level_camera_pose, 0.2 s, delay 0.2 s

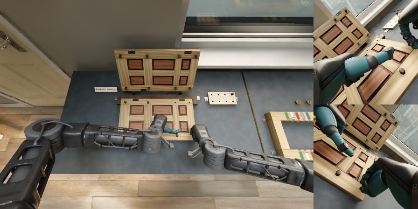R 197 724 109, 0 100 0, 0 0 100, 4, tips 15 36 124, 24 52 125, 6 58 125, -10 42 57. L 25 722 155, 0 100 1, -29 1 -96, 0, tips 109 -41 66, 20 -42 64, 6 -41 64, -10 -38 58. Base. Head 0 69. Camera 785, 0 93 36, 100 0 0
R549681277500600500500500600004t500500500i500500500m500500500r500500500 L506680289500600501471501404000t500500500i500500500m500500500r500500500 B500500500 E500500

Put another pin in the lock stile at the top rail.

R549683277500600500500500600000t502509497i499496498m500494497 Li500501500
